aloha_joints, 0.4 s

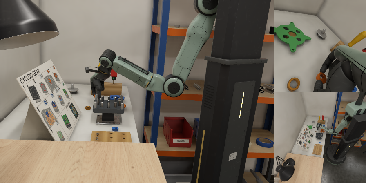R joints -54 11 104 -32 -94 54, 464 357 54, 0 0 -100, 99 -15 0, 12, tips 23 34 129, 23 77 131, 8 53 81, -13 50 72. Torso joints 635. Base. Camera -864 949 487, 81 -52 -26, -52 -85 7
[-0.941, 0.189, 1.807, -0.565, -1.649, 0.948, 0.10, 0.023, 0.034, 0.129, 0.023, 0.077, 0.131, 0.008, 0.053, 0.081, -0.013, 0.050, 0.072, 0.635, 0.000, 0.000, 0.000]

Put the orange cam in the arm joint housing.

[-0.938, 0.105, 1.964, -0.442, -1.577, 0.686, 0.07, 0.023, 0.036, 0.128, 0.024, 0.073, 0.129, 0.008, 0.053, 0.078, -0.013, 0.051, 0.070, 0.635, 0.000, 0.000, 0.000]
